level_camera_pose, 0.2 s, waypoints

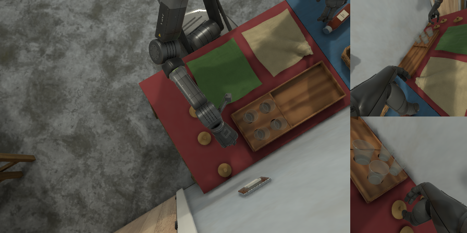R 206 1215 120, 0 100 0, 78 0 -63, 21, tips 15 29 124, 23 65 125, 7 65 125, -10 40 65, -21 39 59. L 572 1080 606, 0 100 0, -6 0 100, 68, tips 15 -6 124, 24 -88 125, 6 -88 125, -10 -40 67, -21 -39 60. Base. Camera 2057, 0 99 16, 100 0 0
R551804280500600500578500437021t500500500i500500500m500500500r500500500l500500500 L643770401500600500494500600068t500500500i500500500m500500500r500500500l500500500 B500500500

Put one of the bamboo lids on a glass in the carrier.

R552804280500600500578500437023t500499500i500501501r500500501
